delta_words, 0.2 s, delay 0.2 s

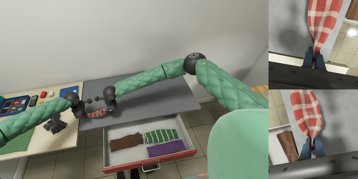R -240 830 519, -23 97 -4, -17 0 99, 11. L -409 830 490, 5 100 1, 17 0 -99, 7. Base. Camera 1645, -6 75 65, 100 7 0

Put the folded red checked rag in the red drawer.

R right 44 up 2 near 32 tipaway 0 close 2 L right 42 up 2 near 33 tipaway 0 close 2 B500500500
